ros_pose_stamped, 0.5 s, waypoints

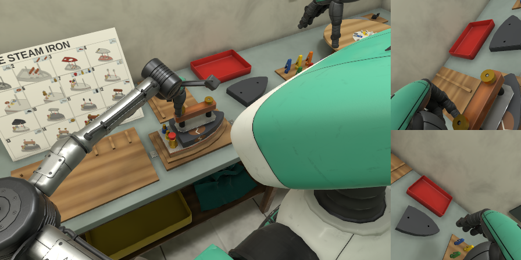R 382 -415 303, 0 0 -100, 98 -20 0, 96, tips 15 -12 123, 21 106 124, 4 106 125, -13 107 122, -28 104 102. L 519 -50 150, 3 -3 -100, -75 66 -4, 9, tips 14 -30 124, 15 -64 125, 7 -44 65, -10 -40 58, -21 -40 53. Base. Camera 73 240 655, 53 -40 -75, -63 -78 -2
right_pose: {position: {x: 0.3821, y: -0.4155, z: 0.3032}, orientation: {x: 0.776, y: 0.631, z: -0.001, w: 0.000}}
right_gripper: {position: 0.0960}
right_thumb: {thumb_x: 0.0149, thumb_y: -0.0120, thumb_z: 0.1231}
right_index: {index_x: 0.0211, index_y: 0.1057, index_z: 0.1242}
right_middle: {middle_x: 0.0040, middle_y: 0.1063, middle_z: 0.1253}
right_ring: {ring_x: -0.0125, ring_y: 0.1067, ring_z: 0.1216}
right_little: {little_x: -0.0281, little_y: 0.1044, little_z: 0.1022}
left_pose: {position: {x: 0.5194, y: -0.0501, z: 0.1502}, orientation: {x: -0.415, y: 0.910, z: -0.020, w: 0.009}}
left_gripper: {position: 0.0092}
left_thumb: {thumb_x: 0.0137, thumb_y: -0.0298, thumb_z: 0.1239}
left_index: {index_x: 0.0151, index_y: -0.0639, index_z: 0.1249}
left_middle: {middle_x: 0.0069, middle_y: -0.0442, middle_z: 0.0654}
left_ring: {ring_x: -0.0098, ring_y: -0.0405, ring_z: 0.0581}
left_little: {little_x: -0.0214, little_y: -0.0404, little_z: 0.0527}
base: {forward: 0.0000, left: 0.0000, turn_left: 0.000}

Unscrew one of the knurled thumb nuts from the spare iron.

right_pose: {position: {x: 0.3815, y: -0.4157, z: 0.3033}, orientation: {x: 0.776, y: 0.631, z: 0.000, w: 0.001}}
left_pose: {position: {x: 0.5178, y: -0.0512, z: 0.1521}, orientation: {x: -0.846, y: 0.533, z: -0.014, w: 0.020}}
left_gripper: {position: 0.0000}
left_thumb: {thumb_x: 0.0180, thumb_y: -0.0444, thumb_z: 0.1198}
left_index: {index_x: 0.0182, index_y: -0.0482, index_z: 0.1199}
left_middle: {middle_x: 0.0069, middle_y: -0.0452, middle_z: 0.0627}
left_ring: {ring_x: -0.0097, ring_y: -0.0418, ring_z: 0.0563}
left_little: {little_x: -0.0216, little_y: -0.0418, little_z: 0.0507}
base: {forward: 0.0000, left: -0.0001, turn_left: 0.000}
